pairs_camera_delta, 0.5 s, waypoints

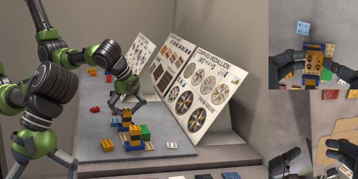R -172 221 541, 27 96 -1, 95 -26 14, 47, tips 0 -33 129, 12 32 131, -12 32 130. L -29 92 961, -4 94 33, 97 -4 24, 25, tips 0 22 128, 12 -20 129, -12 -20 129. Base. Camera 495, 3 -94 -34

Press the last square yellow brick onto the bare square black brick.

R: position x=+66 y=-10 z=-3 rotation rx=-6.2 ry=+15.8 rz=-5.4 grip=-1 thumb thumb_x=+0 thumb_y=+0 thumb_z=-1 index index_x=+0 index_y=+0 index_z=+0 middle middle_x=+0 middle_y=+0 middle_z=+0 | L: position x=+0 y=-6 z=-3 rotation rx=+0.0 ry=-0.1 rz=+0.1 grip=+7 thumb thumb_x=+0 thumb_y=+4 thumb_z=+0 index index_x=+0 index_y=-4 index_z=+0 middle middle_x=+0 middle_y=-4 middle_z=+0 | base forward=+0 left=+0 turn_left=+0.0
